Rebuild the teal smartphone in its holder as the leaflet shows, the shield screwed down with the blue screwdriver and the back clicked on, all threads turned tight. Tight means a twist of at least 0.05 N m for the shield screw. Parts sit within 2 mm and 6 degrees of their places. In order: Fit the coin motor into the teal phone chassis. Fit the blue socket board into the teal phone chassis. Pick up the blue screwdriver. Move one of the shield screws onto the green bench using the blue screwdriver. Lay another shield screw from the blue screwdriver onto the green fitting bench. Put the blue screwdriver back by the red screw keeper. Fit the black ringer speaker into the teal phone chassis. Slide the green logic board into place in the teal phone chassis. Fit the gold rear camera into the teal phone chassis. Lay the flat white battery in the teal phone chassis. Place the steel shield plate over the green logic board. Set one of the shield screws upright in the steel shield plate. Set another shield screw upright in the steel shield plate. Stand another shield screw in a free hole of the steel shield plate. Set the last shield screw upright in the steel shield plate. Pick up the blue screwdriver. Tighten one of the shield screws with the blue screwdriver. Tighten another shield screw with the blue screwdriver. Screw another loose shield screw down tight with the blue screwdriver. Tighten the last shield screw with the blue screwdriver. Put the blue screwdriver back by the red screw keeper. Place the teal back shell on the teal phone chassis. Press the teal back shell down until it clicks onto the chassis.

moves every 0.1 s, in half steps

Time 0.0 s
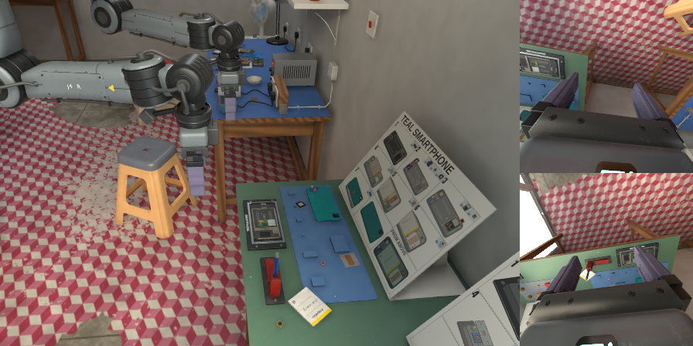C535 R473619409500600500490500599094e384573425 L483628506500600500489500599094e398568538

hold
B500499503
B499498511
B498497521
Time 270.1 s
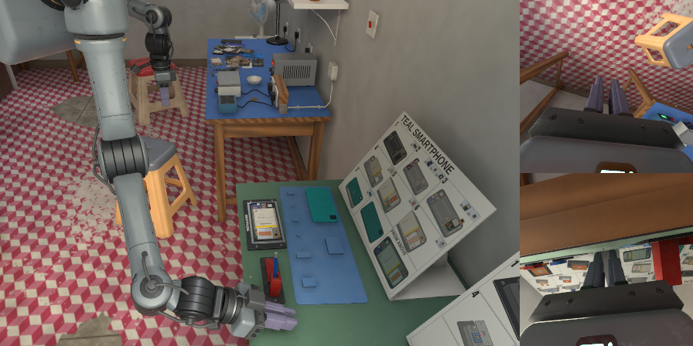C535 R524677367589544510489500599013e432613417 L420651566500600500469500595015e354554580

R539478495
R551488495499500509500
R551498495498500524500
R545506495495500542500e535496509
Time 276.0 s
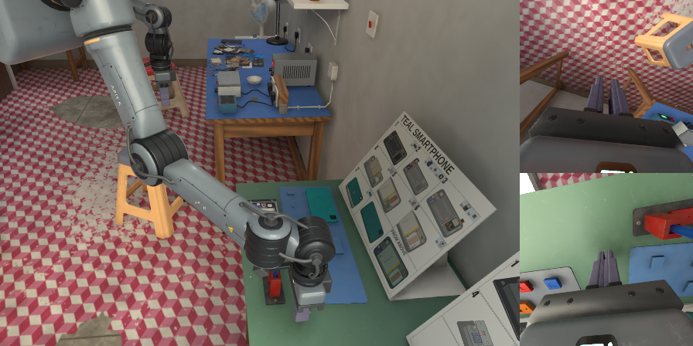C535 R528674367500600500486500599002e454607410 L420651566500600500469500595015e355554580

R495448527
R490466556
R484488584
R481500599
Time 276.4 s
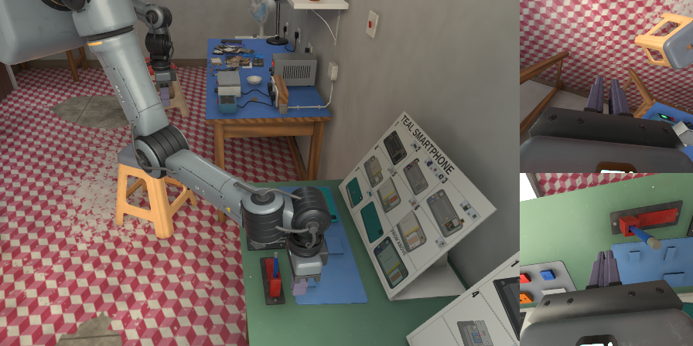C535 R526666378500600500486500599002e451610423 L420651566500600500469500595015e355554580

R480500602
R481500599502500499500
R483502599502500495500
R486500600502500482500
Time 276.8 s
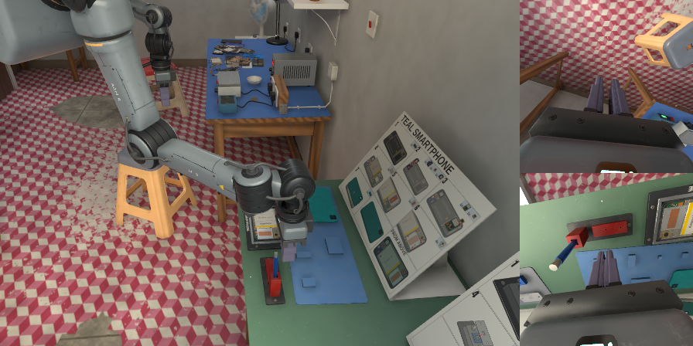C535 R522666401502600500486500599002e442614436 L420651566500600500469500595015e355554580

R488500601504502469500
R489502599505504465500
R493500596505504465500
R494500587505502466500
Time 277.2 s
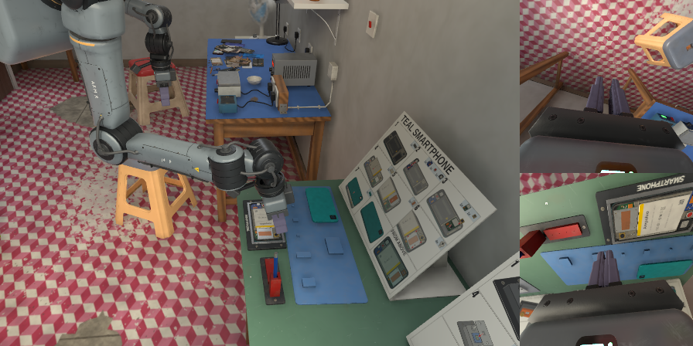C535 R519666423527596502489501599002e419614438 L420651566500600500469500595015e355554580

R492504575504502469500
R493516553504500480500
R495530529503500490500
R502534512
